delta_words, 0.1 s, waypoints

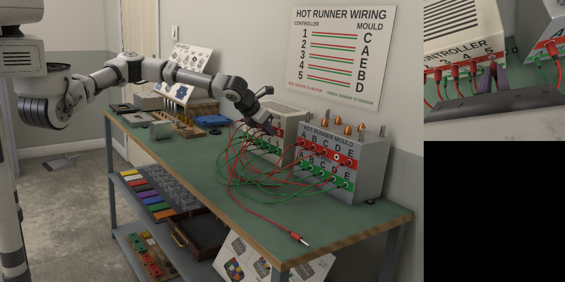R 214 371 1213, 60 72 36, 50 2 -87, 13. Base. Camera 505, 1 32 95, 100 -3 0

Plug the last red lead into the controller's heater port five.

R right 16 down 1 away 10 ccw 1 tipright 1 close 13 B500500500
